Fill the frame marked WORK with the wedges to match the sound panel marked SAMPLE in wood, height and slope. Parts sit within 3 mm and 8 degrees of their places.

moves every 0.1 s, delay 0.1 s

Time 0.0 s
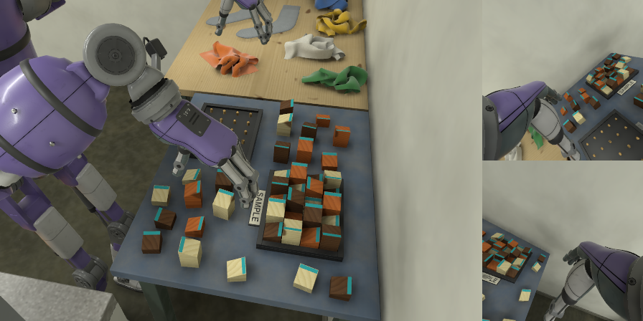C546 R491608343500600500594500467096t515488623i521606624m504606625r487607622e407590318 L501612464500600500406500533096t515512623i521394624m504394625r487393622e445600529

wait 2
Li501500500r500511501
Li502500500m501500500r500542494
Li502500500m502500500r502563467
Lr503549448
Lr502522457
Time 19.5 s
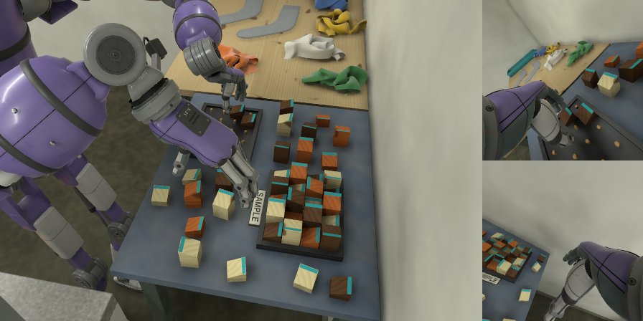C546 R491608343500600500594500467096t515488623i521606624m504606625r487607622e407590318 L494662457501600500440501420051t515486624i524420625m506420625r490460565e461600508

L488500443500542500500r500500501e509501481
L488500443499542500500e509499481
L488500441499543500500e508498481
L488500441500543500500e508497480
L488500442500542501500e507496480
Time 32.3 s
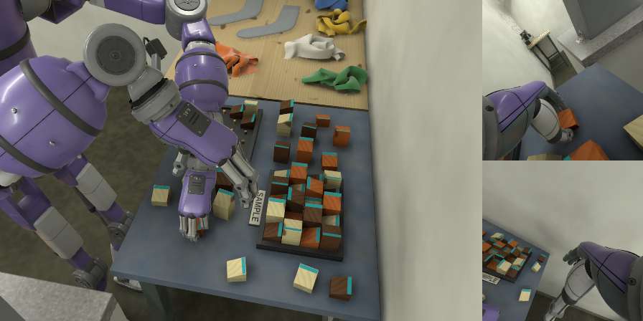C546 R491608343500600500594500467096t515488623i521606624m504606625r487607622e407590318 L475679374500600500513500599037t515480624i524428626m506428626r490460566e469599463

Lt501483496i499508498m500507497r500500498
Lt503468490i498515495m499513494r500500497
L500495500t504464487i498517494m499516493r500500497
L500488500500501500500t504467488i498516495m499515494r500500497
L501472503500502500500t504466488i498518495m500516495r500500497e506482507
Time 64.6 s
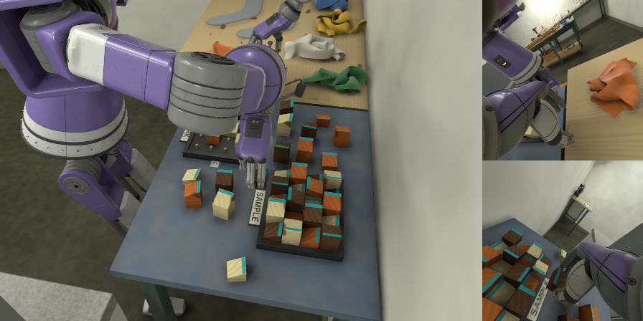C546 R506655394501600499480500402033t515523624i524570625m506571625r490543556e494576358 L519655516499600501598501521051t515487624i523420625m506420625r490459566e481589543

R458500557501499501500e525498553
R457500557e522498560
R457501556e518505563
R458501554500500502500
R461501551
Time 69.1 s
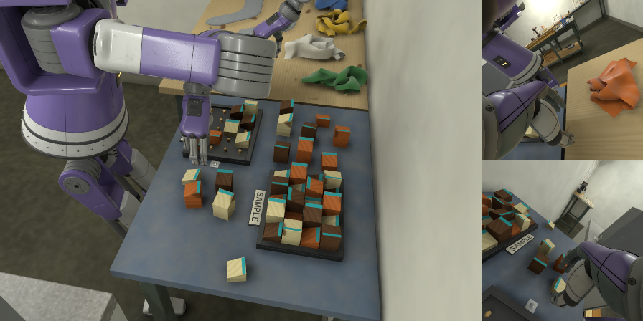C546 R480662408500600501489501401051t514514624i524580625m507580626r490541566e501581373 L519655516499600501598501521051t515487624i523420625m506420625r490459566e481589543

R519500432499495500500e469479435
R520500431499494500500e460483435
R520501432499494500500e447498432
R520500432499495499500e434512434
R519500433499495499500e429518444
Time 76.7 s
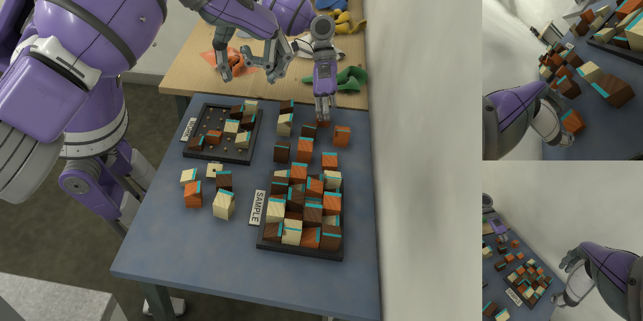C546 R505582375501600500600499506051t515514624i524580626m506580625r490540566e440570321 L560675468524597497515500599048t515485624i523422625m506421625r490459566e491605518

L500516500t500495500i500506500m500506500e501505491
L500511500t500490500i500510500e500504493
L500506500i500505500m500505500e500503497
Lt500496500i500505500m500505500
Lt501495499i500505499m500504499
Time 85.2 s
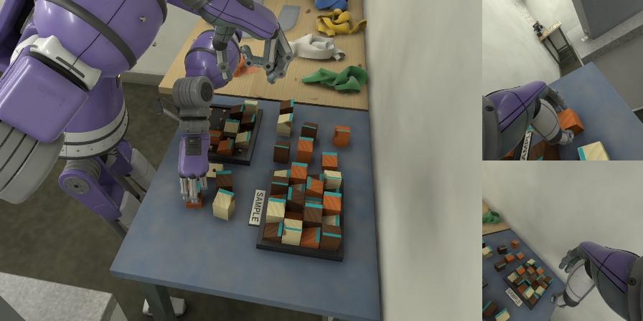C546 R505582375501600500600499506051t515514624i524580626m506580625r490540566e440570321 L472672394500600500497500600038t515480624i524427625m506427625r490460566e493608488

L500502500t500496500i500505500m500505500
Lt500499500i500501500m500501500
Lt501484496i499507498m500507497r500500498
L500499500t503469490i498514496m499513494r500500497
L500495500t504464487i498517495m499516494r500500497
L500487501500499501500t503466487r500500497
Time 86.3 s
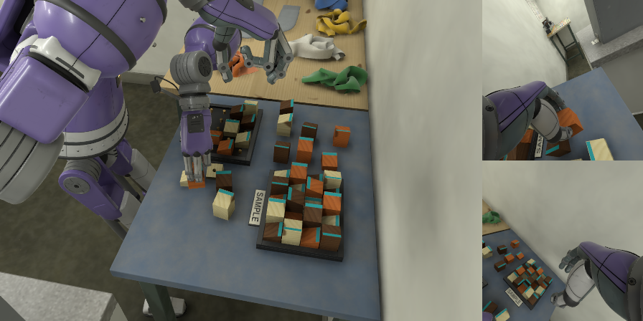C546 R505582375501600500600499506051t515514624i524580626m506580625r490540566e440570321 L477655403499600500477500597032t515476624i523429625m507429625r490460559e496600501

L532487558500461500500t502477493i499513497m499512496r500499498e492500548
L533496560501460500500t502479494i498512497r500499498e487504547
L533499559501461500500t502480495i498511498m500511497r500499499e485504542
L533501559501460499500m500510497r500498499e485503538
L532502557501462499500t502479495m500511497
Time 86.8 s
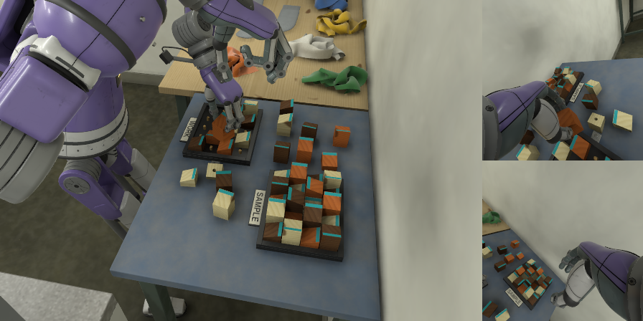C546 R505582375501600500600499506051t515514624i524580626m506580625r490540566e440570321 L493649433500600499419500559033t515477624i523429625m506429625r490458556e489601525

L526506547501469500500
L520512537501476500500
L512521521501485500500
L505527509501493500500t501480495i499510498m499509497e494512502
L501523503
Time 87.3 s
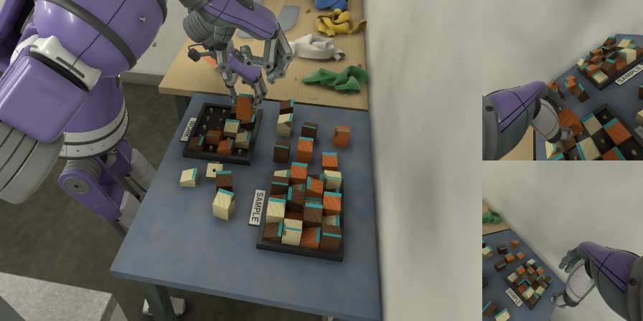C546 R505582375501600500600499506051t515514624i524580626m506580625r490540566e440570321 L504656453500600500402500519033t515478624i523430626m507430625r490456556e483605534

L500513501t501481495i499509498
L500506500
hold
hold
Lt501479495i499510498m500510497
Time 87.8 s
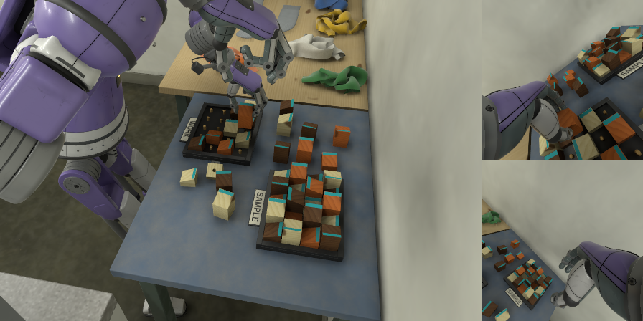C546 R505582375501600500600499506051t515514624i524580626m506580625r490540566e440570321 L504661453500600500402500518033t515477624i523429626m506429625r490456556e482607533

hold
L500501500500501500500
L500503500499502499500
L500504500
L500505500t502480495
L500506500
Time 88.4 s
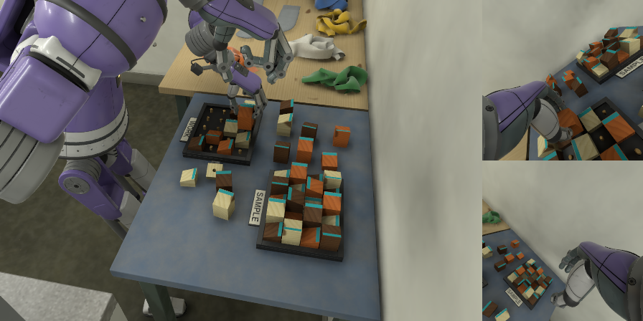C546 R505582375501600500600499506051t515514624i524580626m506580625r490540566e440570321 L504662453501600499402501520033t515477624i523429626m506429625r490456556e481608534

L500506500
L500506500
L500506500
L500506500
L500505500
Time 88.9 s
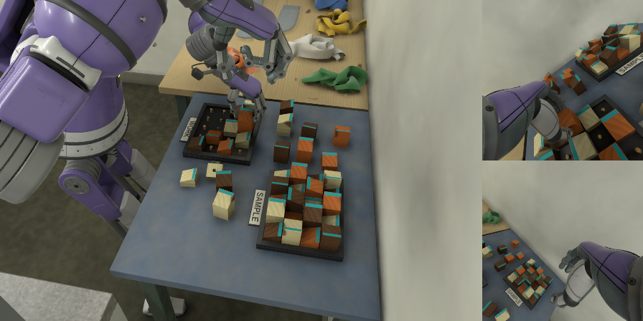C546 R505582375501600500600499506051t515514624i524580626m506580625r490540566e440570321 L504666453501600499402501520033t515477624i523429626m506429625r490456556e480609534

L500505500t501481495m500509497
L500506500
L500506500
L500506500
L500506500
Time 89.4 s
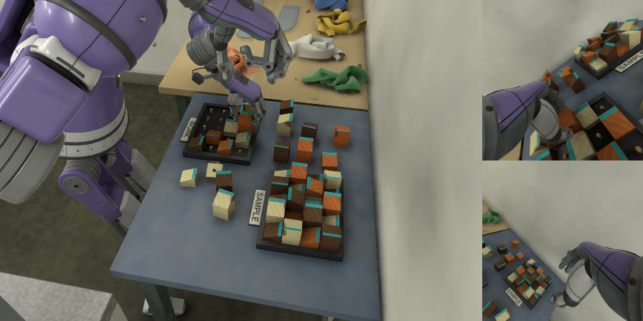C546 R505582375501600500600499506051t515514624i524580626m506580625r490540566e440570321 L504669453501600500402501520033t515478624i523429626m507429625r490456556e480611534

L500505500
L500503500
hold
hold
L500500500t501489498i500505499m500505499
Lt500499500i500501500m500501500e503496499
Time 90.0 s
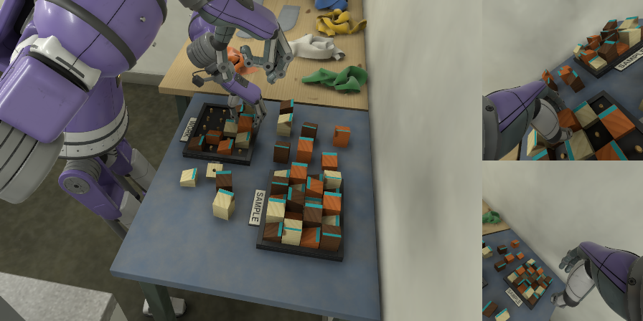C546 R505582375501600500600499506051t515514624i524580626m506580625r490540566e440570321 L504670453501600499402501520033t515478624i523429626m507429625r490456556e479612534

Lt500501500i500499500m500499500
L500499500t500501500i500498500m500498500
L500496500t500501500i500498500m500498500
R500500500 L500492500t500502500i500497500m500498500
L500486500t500504500i500496500m500496500r500502503
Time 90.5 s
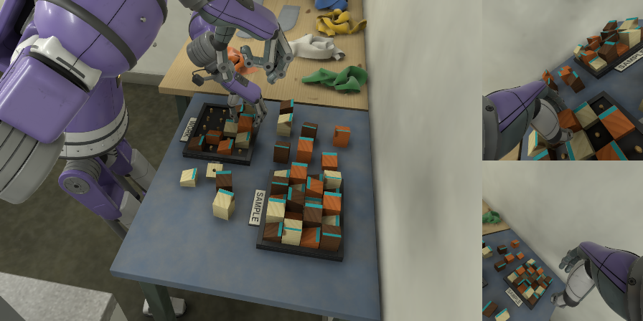C546 R505582375501600500600499506051t515514624i524580626m506580625r490540566e440570321 L504668453501600499402501520039t515481625i524426626m507426626r490456556e480610534

L499482499500501500500t500502500i500498500m500498500r500502505
L496479495500504500500t500505500i500495500m500495500r500503506
L491480490501510500500r500501506
L482485480501520501500r500501505
L474490470500530501500e510489491
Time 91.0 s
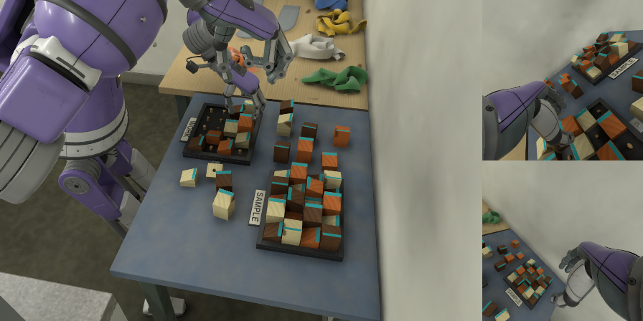C546 R505582375501600500600499506051t515514624i524580626m506580625r490540566e440570321 L500659448501600500406501535051t514486625i524420626m507421626r490460564e483606533

L467495462500537500500r500500502e512489486
L463498459500541500500e514490480
L462500457500543501500e515490475
L462501458500542501500e517489470
L463500458499542500500e518485463
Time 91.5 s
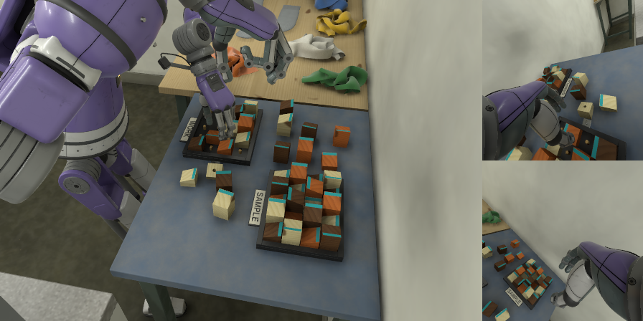C546 R505582375501600500600499506051t515514624i524580626m506580625r490540566e440570321 L481657427500600501454500589051t514487625i524420626m507420626r490460566e491600521

L464502460499540501500e516484459
L471509467500533501500
L477518474500526500500
L486527484499515501500
L494530493499507501500
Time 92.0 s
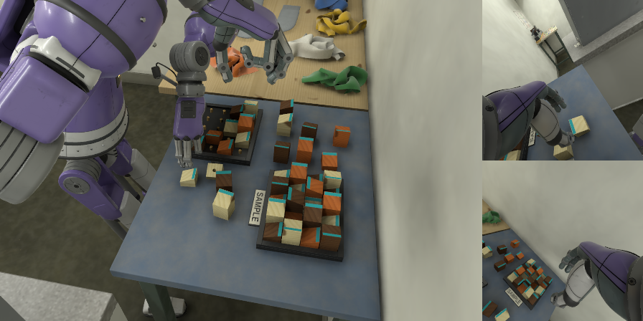C546 R505582375501600500600499506051t515514624i524580626m506580625r490540566e440570321 L468664411500600500505500600051t514487625i524420626m507420626r490460566e496597503

L499523499
L500514500
hold
L500502500
hold
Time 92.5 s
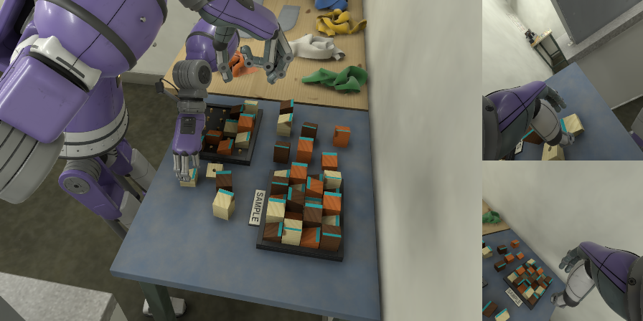C546 R505582375501600500600499506051t515514624i524580626m506580625r490540566e440570321 L467671411500600500507500600051t514487625i524420626m507420626r490460566e495602502

hold
L500505500
L500510500t501497500i500503500m500502500
L500514500t501495499i500503499m500503499
L500516500t500498500
L499514500t500494500i500505500m500506500
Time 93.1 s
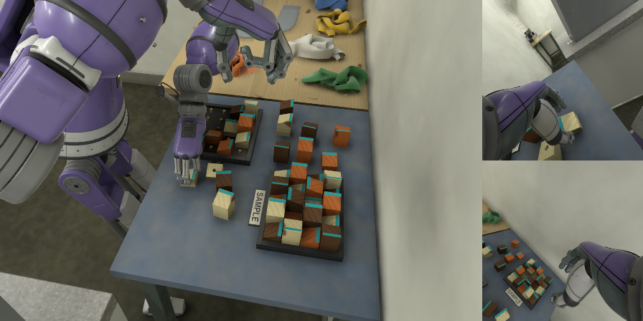C546 R505582375501600500600499506051t515514624i524580626m506580625r490540566e440570321 L467676411500600500507500600045t515483624i524423625m507423625r490460566e494606502

L500509500t500491500
Lt500496500i500504500m500505500
Lt500501500i500505500m500505500
Lt500494499i500504499m500504499
Lt502476494i499510498m499510497r500500498
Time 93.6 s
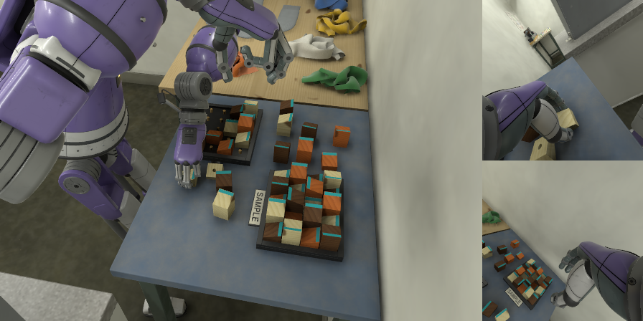C546 R505582375501600500600499506051t515514624i524580626m506580625r490540566e440570321 L467679411500600500507500600036t515480624i524429625m507429626r490460566e493607502

L500499501t504462487i498515496m499515494r500500497
L501494503t504462485i498517495m499517493r500500497
L502485507t504464486i498518495m499518493r500500497e505486505
L504471521500501500500t503467488i498517495m499517493r500500497e507471519
L506460537501502500500t503470490i499516496m500516494r500500497
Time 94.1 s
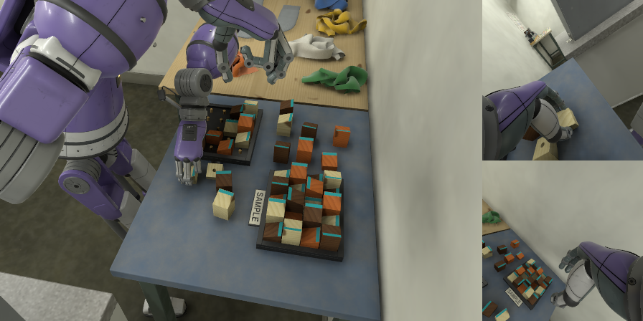C546 R505582375500600500600499506051t515514624i524580626m506580625r490540566e440570321 L468675413500600500507500600032t515476624i523429625m506429625r490460562e495601506

L509465554500503500500t502473492i499514497m500514496r500500497
L510479566500504500500t502476493i499512497m500512496r500499497
L512490573501505500500t501479494i499511497m499511496e477453564
L512497573501504501500t501482495i499509498m499510497r500499498e470456557
L513499571500504501500m499509497r500499498e461468557
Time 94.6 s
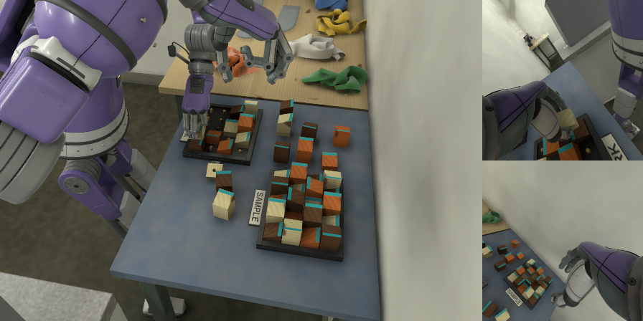C546 R505582375501600500600499506051t515514624i524580626m506580625r490540566e440570321 L473662445501600500514500599033t515477624i524429625m506429625r490459557e485578537

L512501567500504501500t501480495i499510498m500510497r500499499e454486555
L511502560500503500500t501477494i499511498m500511496r500499499e448504551
L508505549500503501500t502475493i499512498m500512496e451519541
L505515533i499512497e466526525
L502524516t502476493e485526509
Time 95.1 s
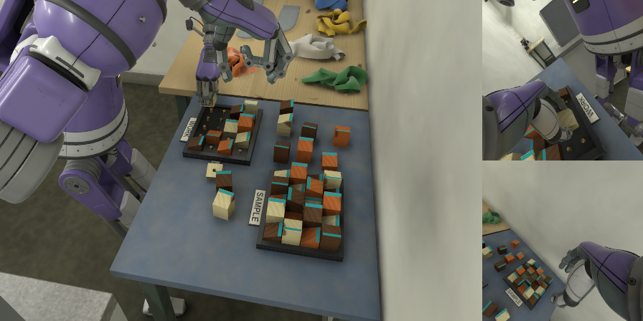C546 R505582375501600500600499506051t515514624i524580626m506580625r490540566e440570321 L477663476500600499519501598033t515477624i524429626m507429625r490457556e461582560

L502522505t502477494i499511497m499511496e497518500
L501515502
L500508501
hold
hold
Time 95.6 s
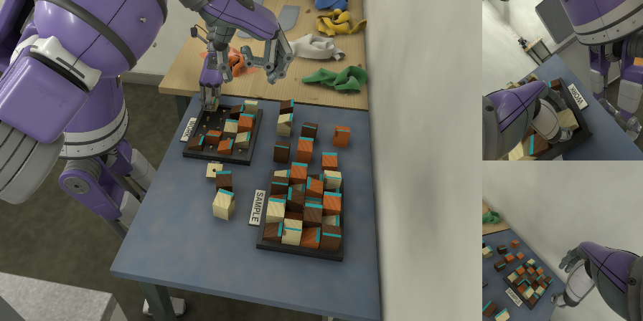C546 R505582375501600500600499506051t515514624i524580626m506580625r490540566e440570321 L478672478499600499519501598033t515477624i524429625m506429625r490457556e461587560

hold
hold
L500502500501500499500
L500504500
L500505500
L500506500
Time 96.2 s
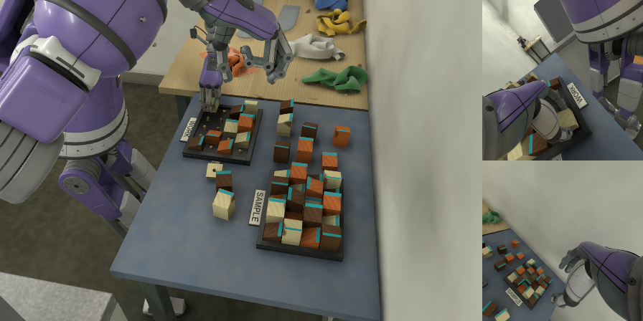C546 R505582375501600500600499506051t515514624i524580626m506580625r490540566e440570321 L478673478500600500519500598033t515477624i524429625m506429625r490457556e461587560

L500506500
L500506500
L500505500
L500506500
hold
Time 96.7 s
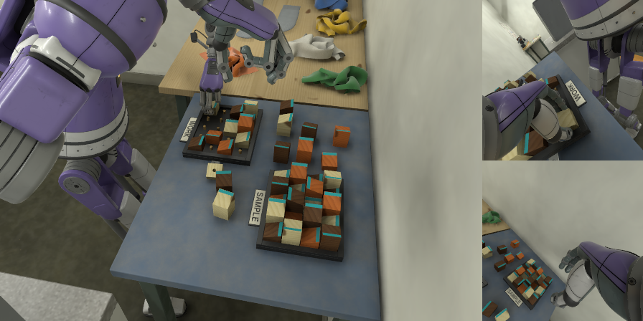C546 R505582375501600500600499506051t515514624i524580626m506580625r490540566e440570321 L478676478500600500520500598033t515477624i524429625m506429625r490457556e462589559

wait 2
Lt502485497i499506499m500506498
L500500500t500498500i500501500m500501500
Lt500501500i500499500m500499500
L500499500t500501500i500499500m500499500
L500497501t500501500i500498500m500498500
L500493500t500502500i500497500m500498500
L500486500t500504500i500496500m500496500
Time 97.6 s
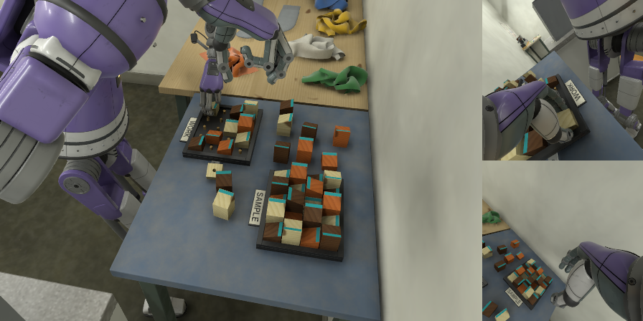C546 R505582375501600500600499506051t515514624i524580626m506580625r490540566e440570321 L478675478500600500520500598038t515480625i524427625m506427625r490457556e462588560

L500481499500501500500t500503500i500498500m500498500r500500501
L500477496500502500500t500505500i500495500m500495500r500502505
L502477491500505500500i500496500r500501505
L504480477499512498500r500501505e524491485
L506485460499520497500r500501505
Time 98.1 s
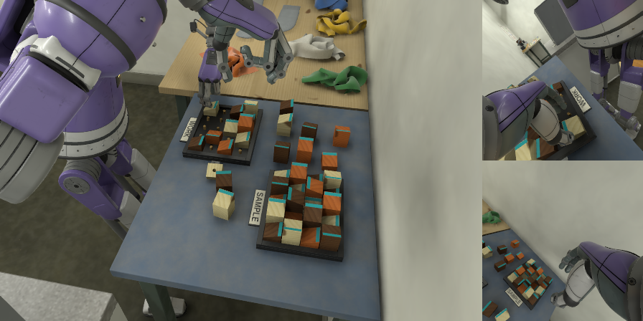C546 R505582375501600500600499506051t515514624i524580626m506580625r490540566e440570321 L478665475501600500525500597050t515486625i524421625m507421626r490459560e465584558

L507493447498526496500r500501505
L509497438497531495500
L509500434496533495500e549511432
L510500432495534495500e541513426
L510500434495533496500e529516426
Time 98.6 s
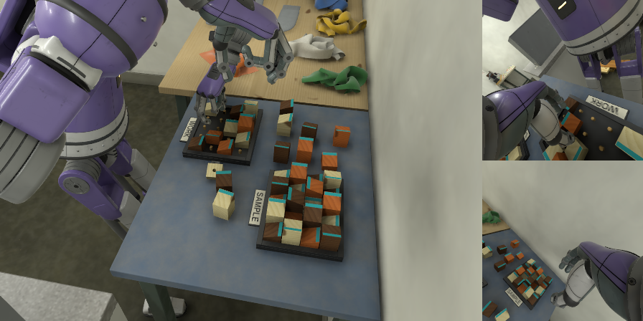C546 R505582375501600500600499506051t515514624i524580626m506580625r490540566e440570321 L483662445507599493570500571051t515486625i524420625m507420626r490460566e491588527

L510500433494534497500e521518423
L510500433494534497500e513517420
L509500436494532497500e504516421
L508500448495526498500e496517435
L506500462496519499500e491519451
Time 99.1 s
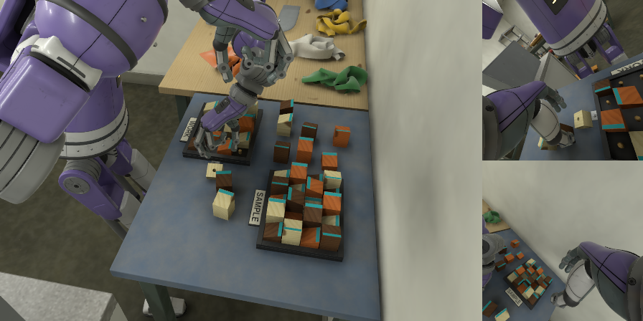C546 R505582375501600500600499506051t515514624i524580626m506580625r490540566e440570321 L489661410503598479598501519051t515486625i524420625m506420626r490460566e497597487

L504502478497511499500e491516470
L503502491499505498500e494509487
L502506498e496508496
L500509500e497510499
hold
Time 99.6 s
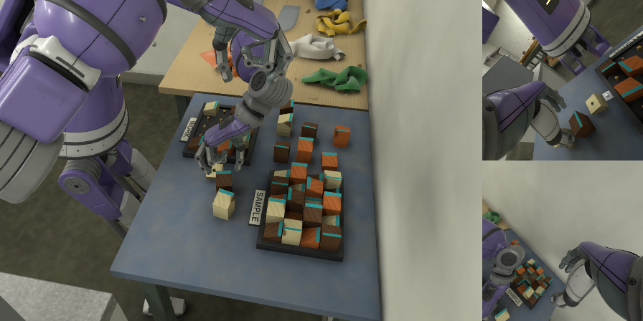C546 R505582375501600500600499506051t515514624i524580626m506580625r490540566e440570321 L490663402501597476600500503051t515486625i524420625m506420626r490460566e493604479

hold
hold
hold
L501506500
L501511500500499501500t500497500i500503500m500502500e496511499
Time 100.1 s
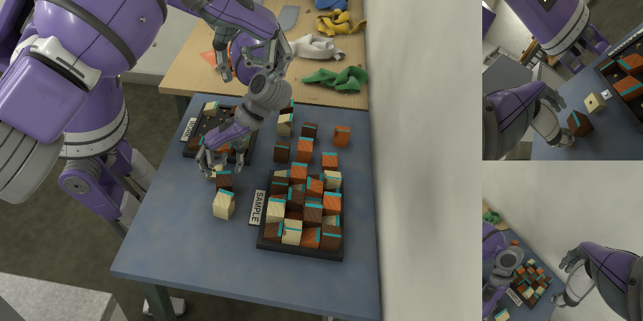C546 R505582375501600500600499506051t515514624i524580626m506580625r490540566e440570321 L490665402501597476600500504051t515486625i524420625m506420626r490460566e493605479

L500517500t501495499m500503499
L500519500t500498500i500502500m500502500
L500515500t500494500i500505500m500507500
L500510500t500496500i500505500m500505500
L500505500t500496500i500505500m500505500
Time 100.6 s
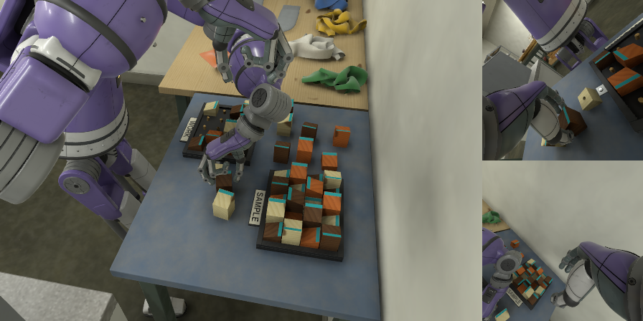C546 R505582375501600500600499506051t515514624i524580626m506580625r490540566e440570321 L490673402500597476600501505038t515480624i524426625m506427625r490460566e491610477

L500502500t500496500i500505500m500505500
Lt500495499i499503499m500503499
Lt502479495i499510498m499509497r500500498
L500499500t503465488i498516496m499515494r500500497
L500495500t504464486i498517495m499516493r500500497
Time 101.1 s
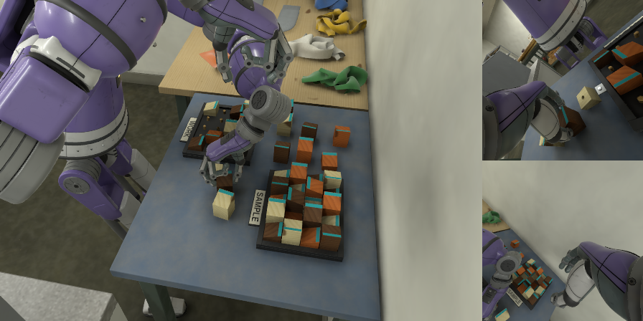C546 R505582375501600500600499506051t515514624i524580626m506580625r490540566e440570321 L490673402501597476600500505033t515477624i524429625m506429625r490460564e491610477

L500487501t503465487i498519495m500518493r500500497
L501473507500501500500t503467488i498518495m500517494r500500497
L501460516500503500500t503470489i498517495m500516494r500500497
L502458532500505500500t503473491i498515496m499514495r500499497
L502465547500508500500t502476493i499513497m499513496r500499497
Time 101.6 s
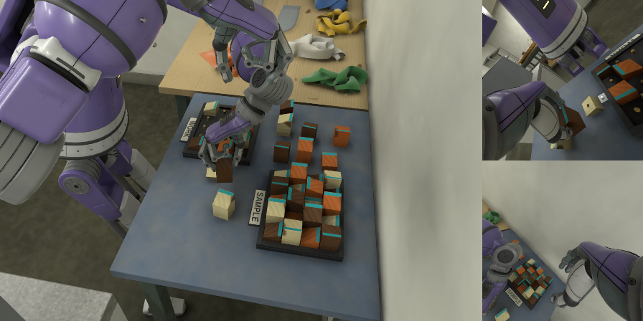C546 R505582375501600500600499506051t515514624i524580626m506580625r490540566e440570321 L491658409500597476600500501032t515477624i524429625m507429625r490459559e495604486

L503479559500510501500t502478494i499512497m499512496
L503492564500511501500t502479495i499511498m499511497r500499498e500494551
L503499561501510501500t502480495m499510497e496495548
L503500554501509501500t502481495i499510498r500499499e494495541
L501501537501507501500r500499499
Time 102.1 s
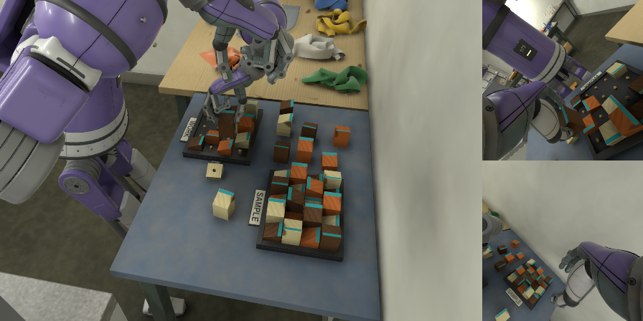C546 R505582375501600500600499506051t515514624i524580626m506580625r490540566e440570321 L492652440496597476599500484033t515477624i524429626m506429625r490458556e494600511

L501501521
L501503509t502479494i498511497
L500505502t502478494m500511496
L500514500t502477494
L500521500500501500500t502476493i499512497
